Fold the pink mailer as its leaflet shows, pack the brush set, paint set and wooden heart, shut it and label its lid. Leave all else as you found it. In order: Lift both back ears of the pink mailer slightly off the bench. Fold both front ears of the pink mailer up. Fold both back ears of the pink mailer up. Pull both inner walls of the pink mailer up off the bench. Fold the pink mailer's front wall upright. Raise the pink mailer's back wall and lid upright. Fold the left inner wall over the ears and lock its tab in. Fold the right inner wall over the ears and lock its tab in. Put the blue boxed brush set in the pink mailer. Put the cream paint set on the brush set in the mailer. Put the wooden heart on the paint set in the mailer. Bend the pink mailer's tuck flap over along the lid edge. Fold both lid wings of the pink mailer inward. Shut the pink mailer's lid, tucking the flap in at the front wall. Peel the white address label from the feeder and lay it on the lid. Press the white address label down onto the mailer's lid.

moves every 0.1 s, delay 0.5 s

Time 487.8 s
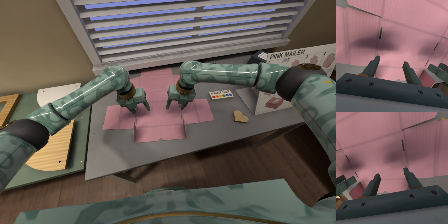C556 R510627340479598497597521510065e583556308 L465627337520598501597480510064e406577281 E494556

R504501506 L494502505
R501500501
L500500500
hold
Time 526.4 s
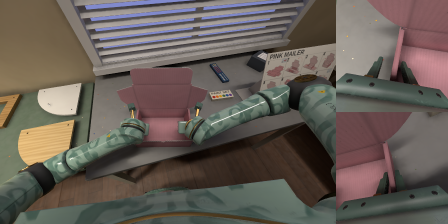C556 R523636320497584554600501503017e589561305 L461636319480583552598522502049e408599258 E494556

R501510502501500499497
R501514502500500499497
R501516501500500499504e496505500
R501516501
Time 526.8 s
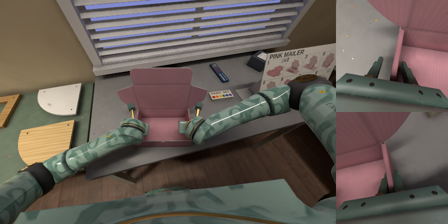C556 R523636320498584554600501502012e589561305 L461636319481583552598522502049e407599258 E494556

hold
hold
R499501502500500500500 L500501502500500500500
hold
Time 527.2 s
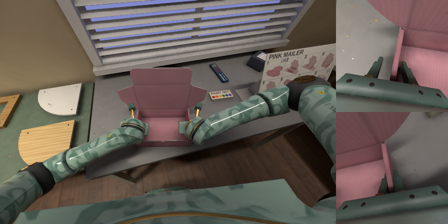C556 R523636320498584555600501503011e589562305 L461637320480583552598522502049e407599259 E494556

hold
hold
hold
R503508499501500497540
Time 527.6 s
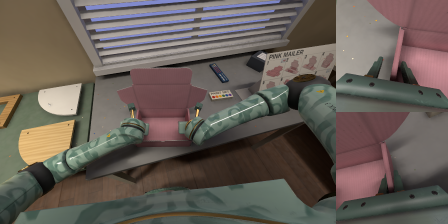C556 R523636320498584555600501503011e589561306 L461637319480583552598522502049e407599259 E494556

R506512499502500493500
R510513499501500485500
R513512499501501479500
R510511499503500484500
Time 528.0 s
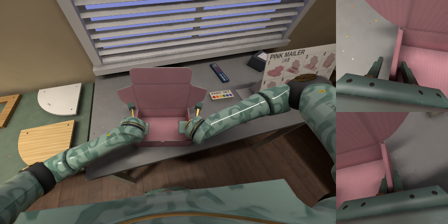C556 R523636320498584554600501503010e589561305 L461636319481584551598522502049e408599258 E494556

R506512500
L500502500
R504513500504501497500
R504511500e493507500
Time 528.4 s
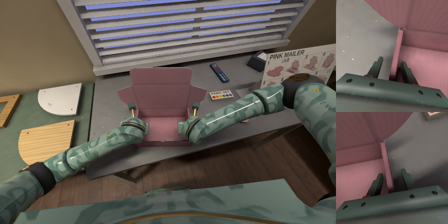C556 R525637320509584553599488503050e586561306 L461636320480583552598522502049e408599258 E494556

R504510500e494506499
Re495507499
hold
hold
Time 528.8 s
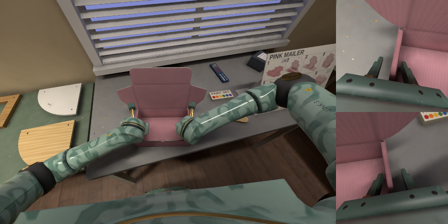C556 R526637320515584553598479504050e582562308 L461636320480583552598522502049e408599258 E494556

hold
R504513500
R504515500
hold
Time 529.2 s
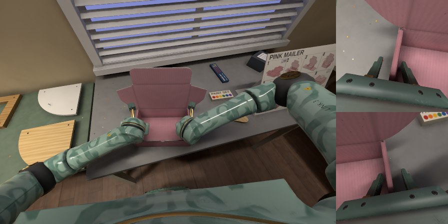C556 R526637320516583553598479504050e582561308 L461637320480583552598522502049e408599258 E494556

hold
R504512500
R504510500
hold
R504510500
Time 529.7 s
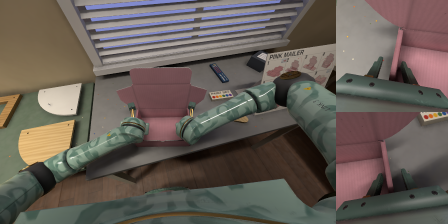C556 R526637320516584553598479504050e582561308 L461637320480583552598522502049e408599258 E494556

hold
hold
R499508501504501506480 L500505500
R495505501504501514467 L500507500
R495503502504501515500 L500507500
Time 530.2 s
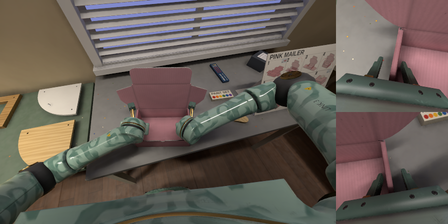C556 R526637320516584552598479504050e582561308 L461636319480583552598522502049e408599258 E494556

R499501503504501511497 L499507500
R500499502503500506500
R501498501503500502493
R500499501
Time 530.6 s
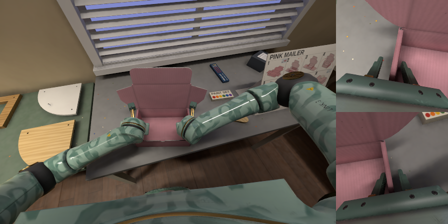C556 R524636320510585552599486504022e583561307 L461637320481583552598522502049e408599258 E494556

hold
hold
R501500502501500500497
hold
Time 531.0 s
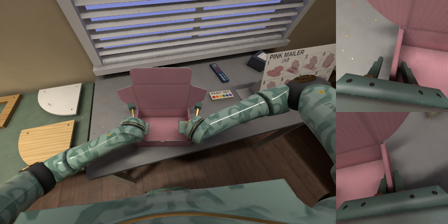C556 R523636320499584554600500502010e589562305 L461637319481584551598521502049e408599258 E494556

hold
R501504501
R501508500e497503500
R501511500e496504500
R501513500501500499540
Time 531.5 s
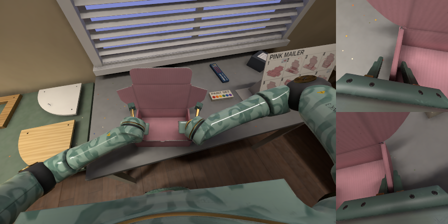C556 R523636320499584554600500502009e590562305 L461637319481584551598521502049e408599258 E494556

R502514500500500497500
R504511500500500494500
R509510501502500486500
R512509501503500480500
R509509501503500484500
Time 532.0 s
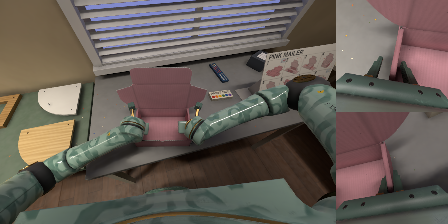C556 R523636320498584555600500502010e589562305 L461637320481584551598521502049e408599259 E494556

R505510501
hold
hold
R502509501
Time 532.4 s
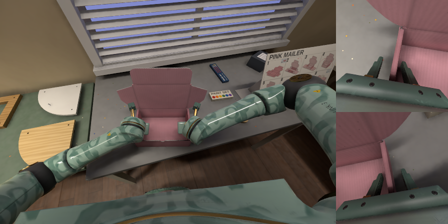C556 R524637320506585553600491503050e586562306 L461637320481584551598521502049e408599259 E494556

R502507501504500498500
hold
hold
R502508501
hold
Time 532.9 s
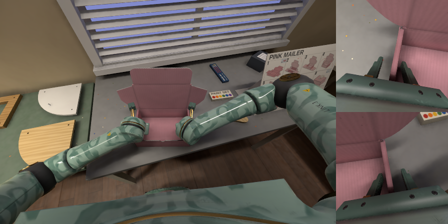C556 R526637320516583553598479503050e582562308 L461637320481584551598521502049e408599259 E494556

R502505501 L499503501
R501488500e498493503 L499487500
R501467500e500481506 L500467500
R500449500e502469508 L501449499
R503444500501500500500 L498445498500502500500
R518451505495500501500 L484461499495513502500
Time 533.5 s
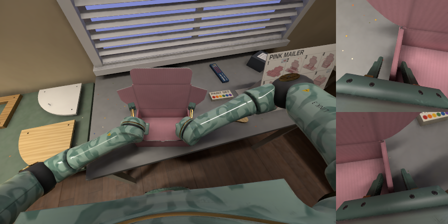C556 R526637320517583553598478503050e582562308 L461637320481584551598521502049e408599258 E494556

R536462511489500503500 L469481500490524505500
R545468512481500505500 L461491499487531506500
R546469510476499507500 L460493497487532505500
R545467508474499509500 L460493496487531505500
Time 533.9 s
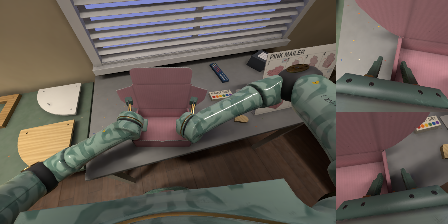C556 R527625320517582555597478503050e582555309 L461625319481583552598521502049e410600258 E494556

R544467504474499509500 L460493495487531506500
R544466495478499507500 L460492491486531506500
R544466485484499505500 L461492485486531505500
R544468475491500502500 L465492477487531505500
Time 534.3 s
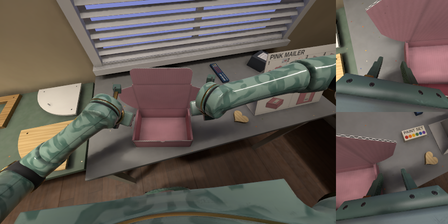C556 R539608323514589542598482506050e602542302 L451614318490589545592525471049e399593259 E494556

R540472470 L469493470487532506500
R525483478499500499500 L474494466487530506500
L479496468488526505500e487484486
L487498478492518503500
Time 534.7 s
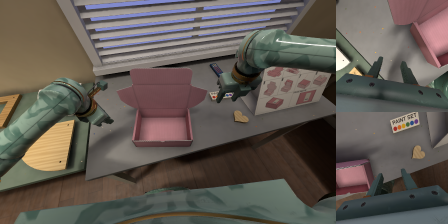C556 R558594325503600509599496511050e620534286 L434611316500596529568521429049e383581253 E494556

L494500488496510502500
L498500495
L500500498499501501500
hold
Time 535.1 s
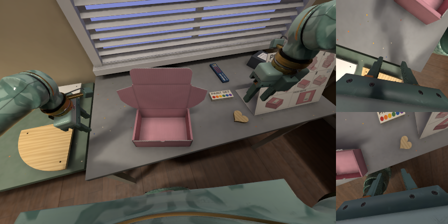C556 R573583316501600501599499512050e630532271 L420608305501600510529509405049e373570247 E494556

hold
hold
hold
R501499499
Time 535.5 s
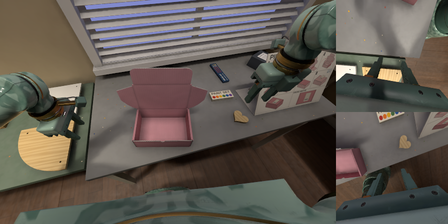C556 R573583315502600501599498512050e630532271 L417608299499600502511502401049e371568244 E494556

R502499498 L500500499
hold
hold
hold
hold
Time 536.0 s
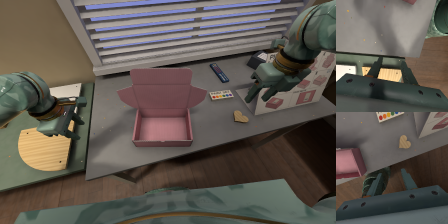C556 R573583315502600501599498512050e630532271 L417608298499600502511502401049e371568244 E494556

B500497499
B499492499
B499486498
B499480497
B498475496
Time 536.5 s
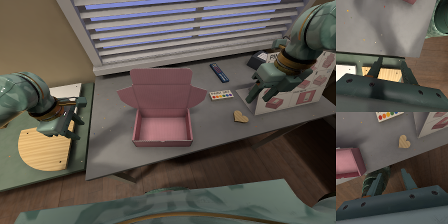C556 R574583315502600501599498512050e630532270 L417608298499600502511502401049e371568244 E494556

B498469495
B497464494
B497459494
B497456493
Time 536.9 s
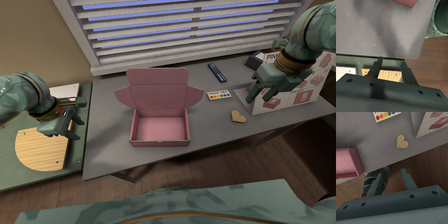C556 R574583315502600501599498512050e629532271 L417608298499600502511502401049e370568244 E494556

B497452493
R500500500 B496448492
B496445492
B495443491
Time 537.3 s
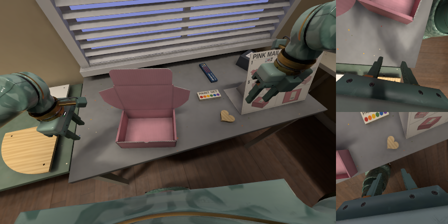C556 R574583315502600501599498512050e628532271 L417608298499600502511502401049e369568244 E494556

B495441491
B495440490
B496439490
B496439490
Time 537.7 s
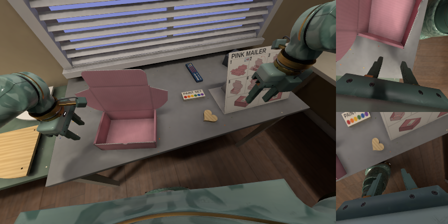C556 R574583315502600501599498512050e627532271 L417608298499600502511502401049e368568243 E494556

B496440491
B495441491
B495443491
B496445492
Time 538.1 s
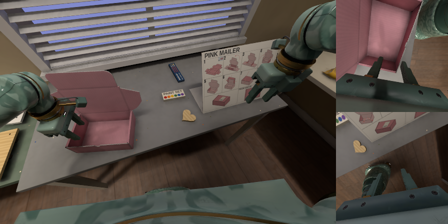C556 R574583315502600501599498512050e627532271 L417608298499600502511502401049e368568243 E494556

B497448492
B497451493
B496455493
B497459494
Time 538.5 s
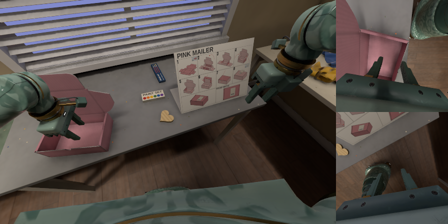C556 R574583315502600501599498512050e627532271 L417608298499600502511502401049e368568243 E494556

B497464494
B498469495
B498474496
B499479497
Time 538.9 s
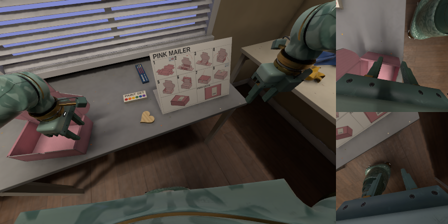C556 R574583315502600501599498512050e627532270 L417608298499600502511502401049e368568243 E494556

B499486498
B499492498
hold
B503499499
